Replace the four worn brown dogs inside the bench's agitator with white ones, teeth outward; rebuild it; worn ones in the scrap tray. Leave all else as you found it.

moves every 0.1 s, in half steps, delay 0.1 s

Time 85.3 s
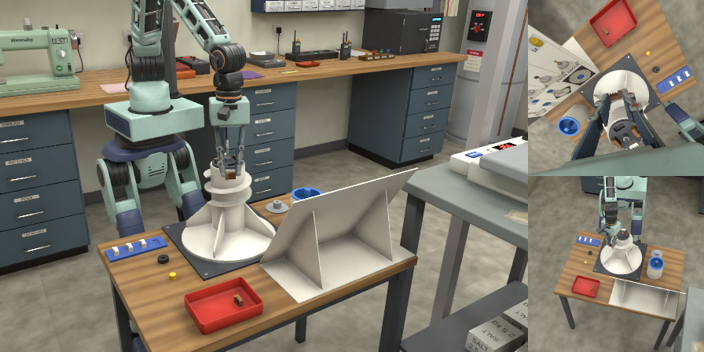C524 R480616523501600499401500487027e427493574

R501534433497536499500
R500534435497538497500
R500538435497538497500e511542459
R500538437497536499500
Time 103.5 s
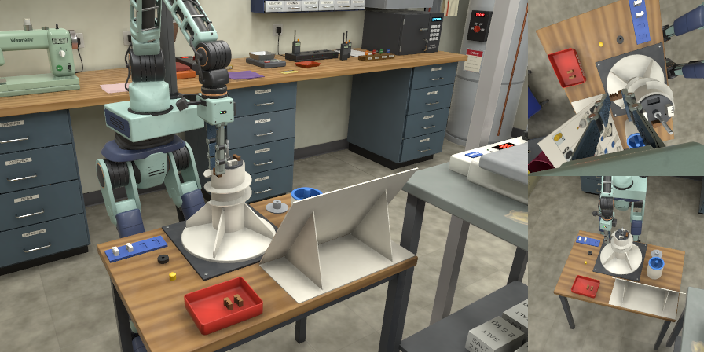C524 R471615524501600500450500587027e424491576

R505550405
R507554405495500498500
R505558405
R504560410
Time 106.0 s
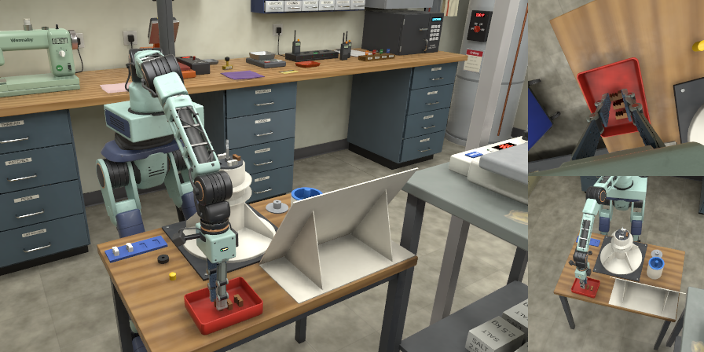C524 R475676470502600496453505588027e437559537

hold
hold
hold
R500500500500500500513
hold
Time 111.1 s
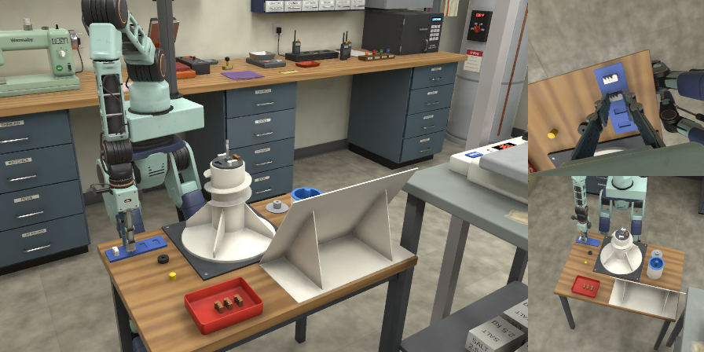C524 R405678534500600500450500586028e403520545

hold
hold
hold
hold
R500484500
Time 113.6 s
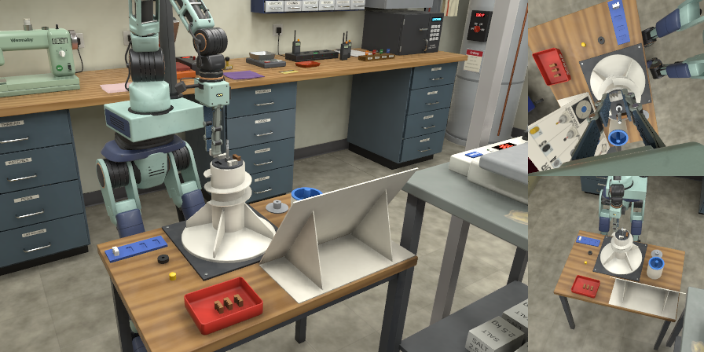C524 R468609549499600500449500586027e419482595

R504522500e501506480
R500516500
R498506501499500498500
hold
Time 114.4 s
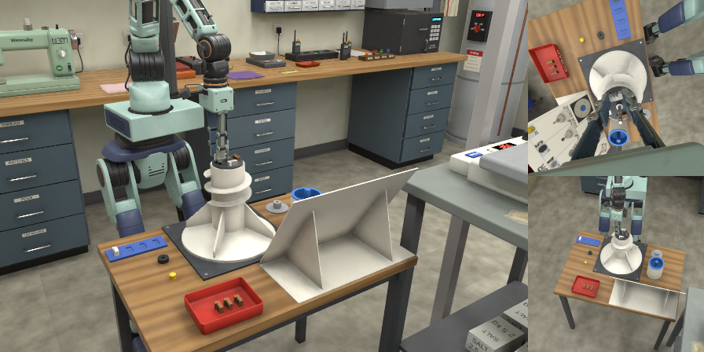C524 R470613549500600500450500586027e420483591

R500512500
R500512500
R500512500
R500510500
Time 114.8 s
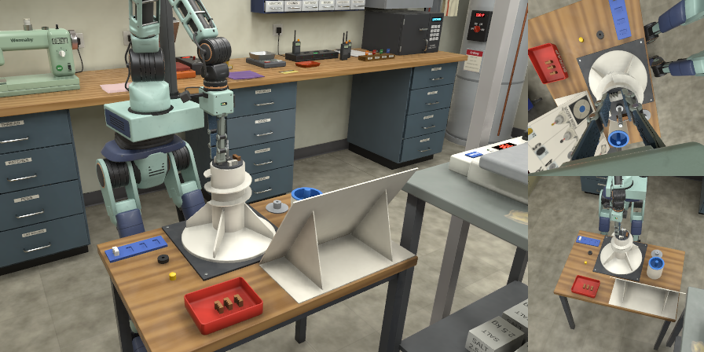C524 R470615549500600500450500586027e420484590

R500506500
hold
hold
R500500500500500500513
hold
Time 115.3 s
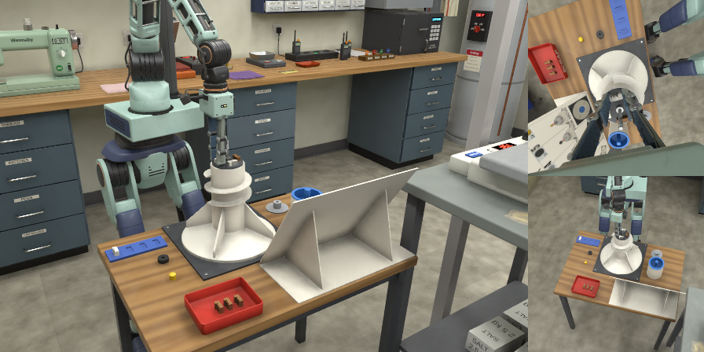C524 R470616549500600500450500586027e421484589

hold
hold
hold
hold
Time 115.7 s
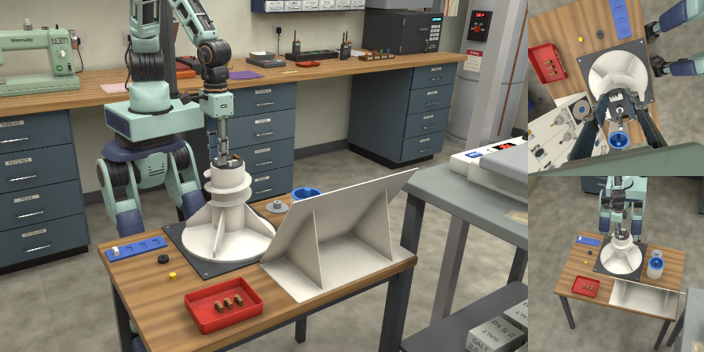C524 R470616549500600500450500586040e421484589

hold
R500486500
R503472501
R514468507
R528474517
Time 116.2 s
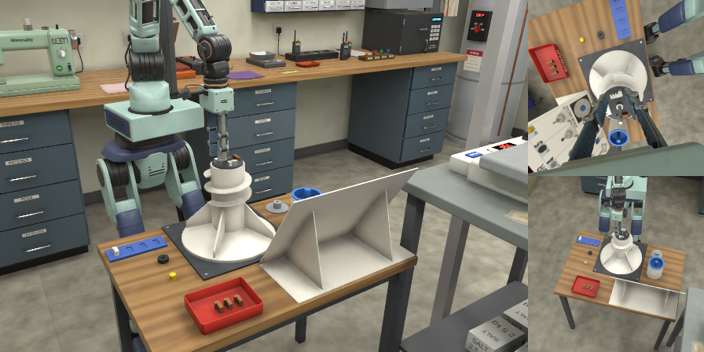C524 R470612550500600500450500586040e420483591

R550484527
R562498535
R548516528
R527526513
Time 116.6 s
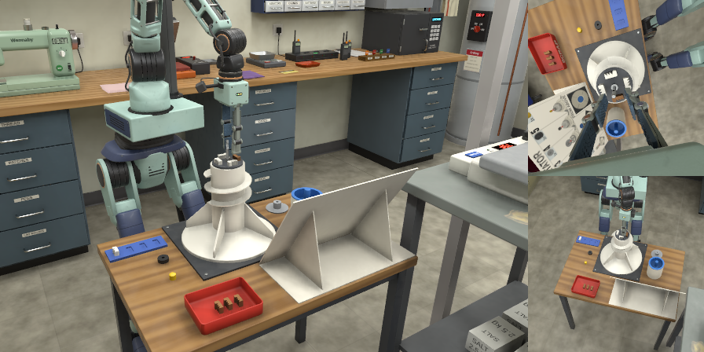C524 R481610556500600500449500586040e423483593

R509528505
R501524502
R501516502
hold
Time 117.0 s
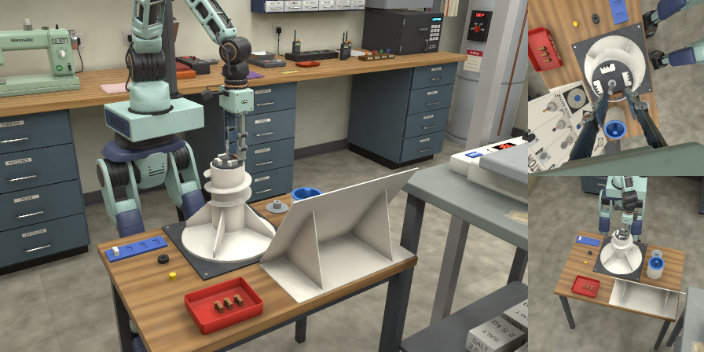C524 R483615557500600500450500586040e427485589

hold
hold
R500500500500500500475
hold
hold
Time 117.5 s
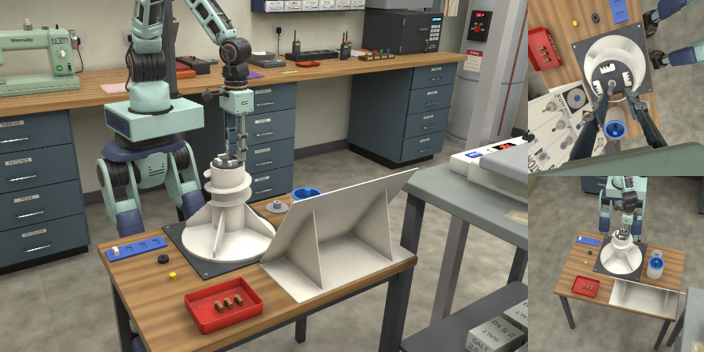C524 R483616557500600500450500586037e427485589

hold
hold
hold
hold
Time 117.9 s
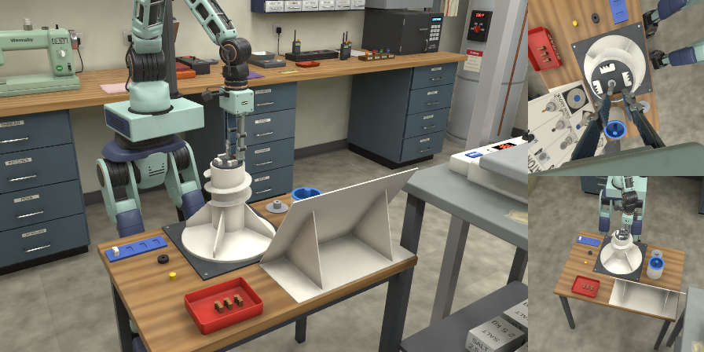C524 R483616557500600500450500586027e427485589

hold
R499484498
R499464498
R500440496
R499422492
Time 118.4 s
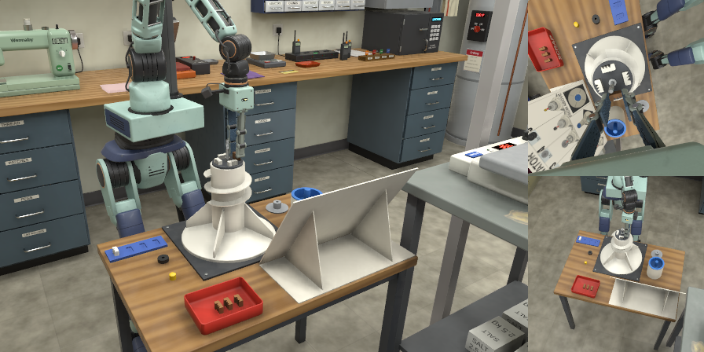C524 R483612557500600500450500586027e426484591

R495414476
R493418455500500500500
R488454429500502500500e488504481
R486490406498502501500e497516450
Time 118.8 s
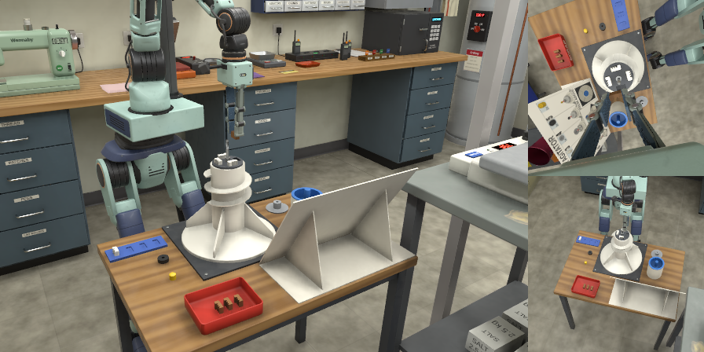C524 R482595552501600499450501586027e421481599

R485526398
R485548400497500499500
R485562405
R485568409496502500500
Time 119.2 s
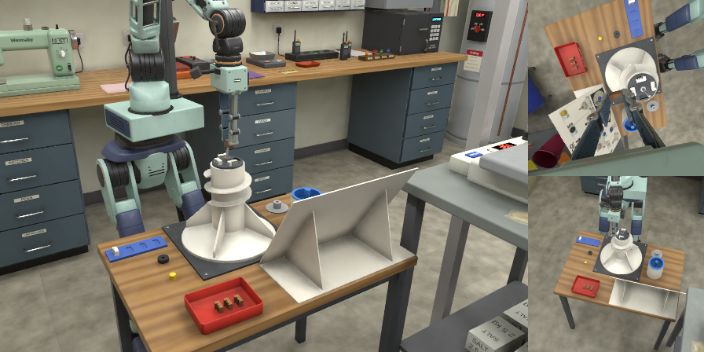C524 R479598531501600499450501587027e422486585

R486570413
R487574415496500500500
R488578417495500498500
R487580421e505560433
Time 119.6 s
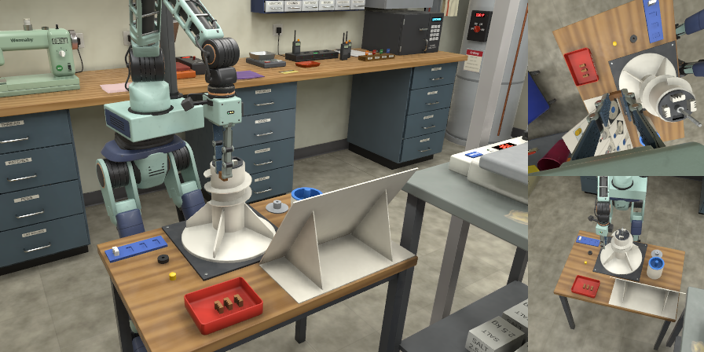C524 R476613512501600498451502587027e425496568

R487580421e503566434
R487582421497502499500e507570439
R489584425496502500500e509574442
R489584425e509578449
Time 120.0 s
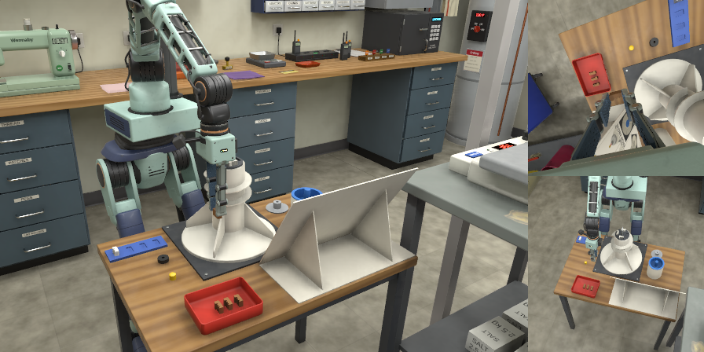C524 R473630494502600497452503588027e426511554

R490586427495500498500e508584451
R491588426
R490586428
R491584435
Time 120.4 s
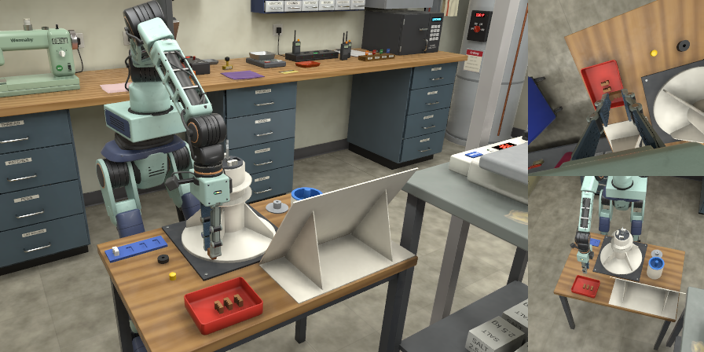C524 R471648478502600495452505588027e428530543

R493570451496502500500
R497556467
R501540482
R500532496
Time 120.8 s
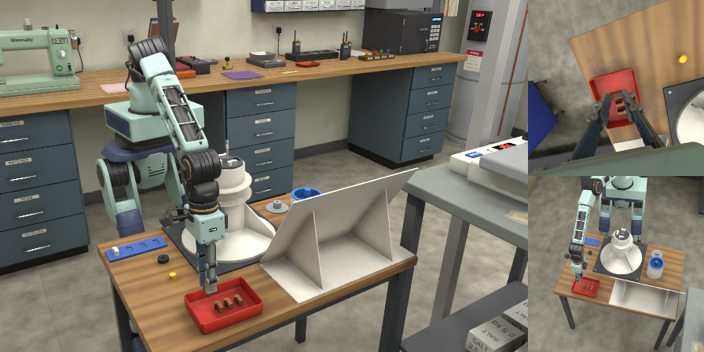C524 R469664467502600494453506588027e430549537

R500518500
hold
hold
hold
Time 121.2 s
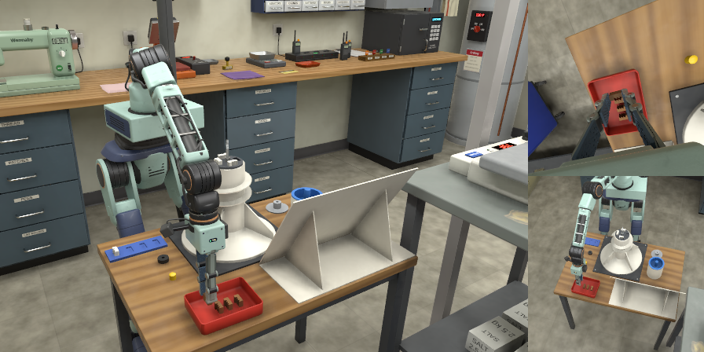C524 R469668466502600494453507588027e431553536

R500510500
R501524497
R501534497
R500536500
R500528500
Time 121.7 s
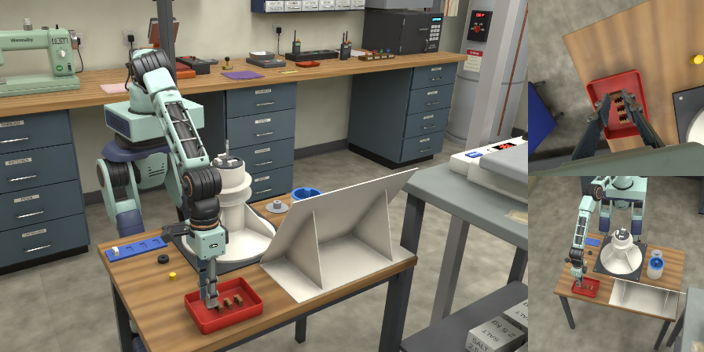C524 R470673466502600494453506588027e432557536

R501520502499498498500
R500510500
R500504500500500500500
hold
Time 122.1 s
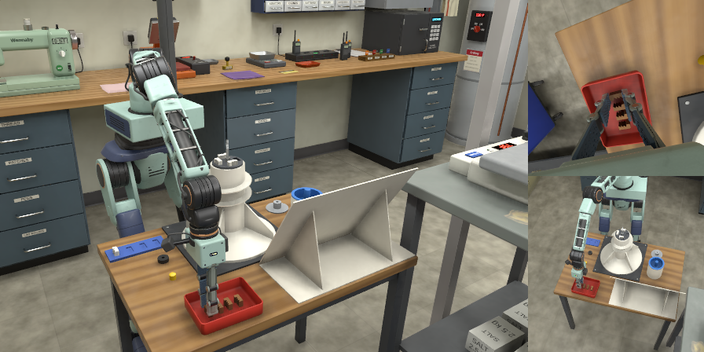C524 R470677466503600494453507588027e432560536

hold
R500500500500500500513
hold
hold
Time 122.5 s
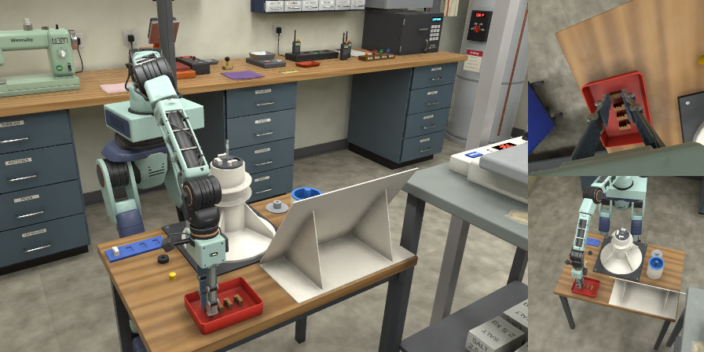C524 R470677466503600494453507588028e432560536

hold
hold
hold
R500486500
R500472500
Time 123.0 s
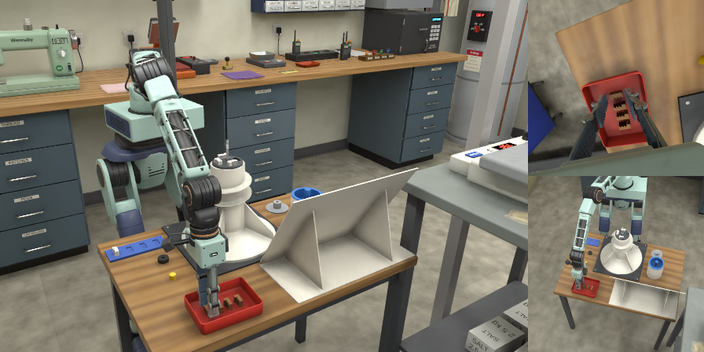C524 R470677466503600494453507588040e432560536

R498462501
R495462504e487466501
R482470514e478458500
R465484530e471448503
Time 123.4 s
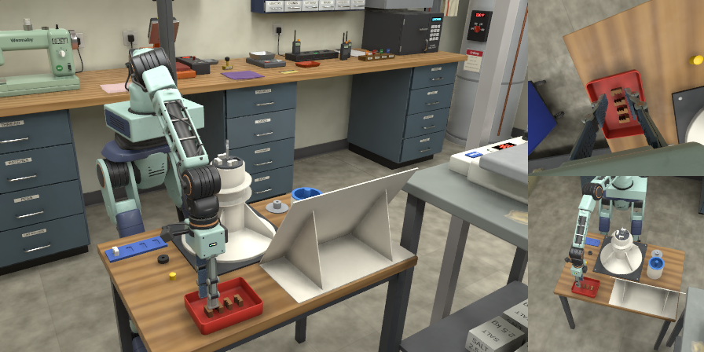C524 R469670466503600493453507588040e431553536

R446492548e461436505
R430492561503500501500
R422494568504498500500
R422496568504498500500
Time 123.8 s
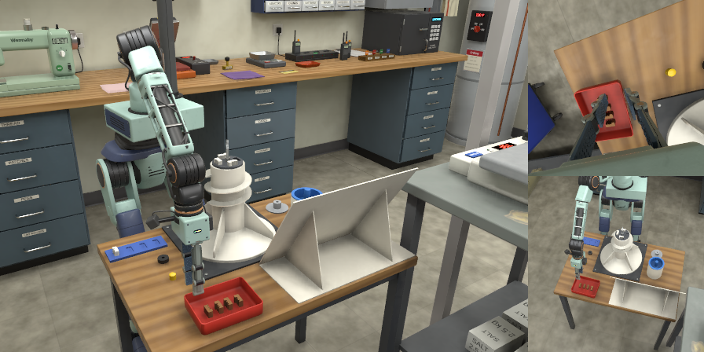C524 R458667476502600494453507588040e423540538

R418498570
R422498568503498503500
R421500571505498502500
R421502571e453464517
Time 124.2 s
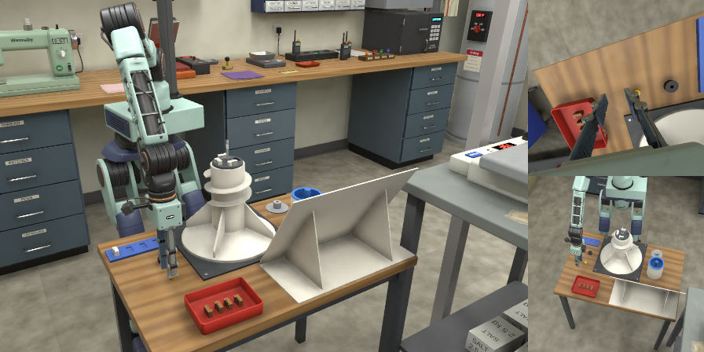C524 R441667491502600495451505587040e414527542

R418502570504500500500e451468518
R422500568e457472517
R420502569503498503500e460474518
R422504568503498503500
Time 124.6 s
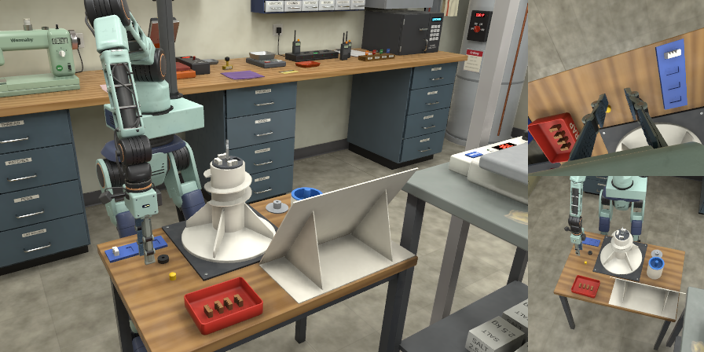C524 R423667506502600497451503587040e404519546

R420504569
R424504568504498500500
R432506560
R443510551503500501500
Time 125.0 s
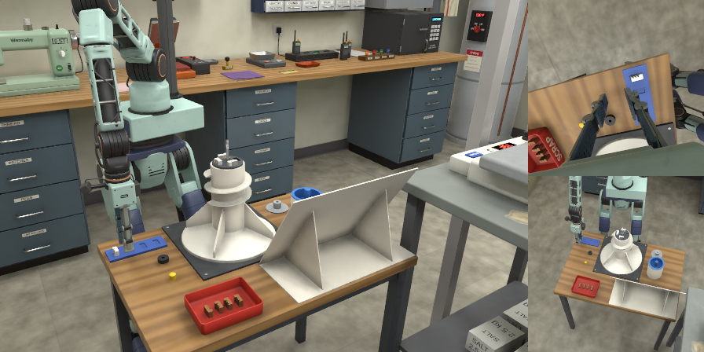C524 R406668521501600499449502586040e395515550

R462514535
R479516517
R491520506
R497522503
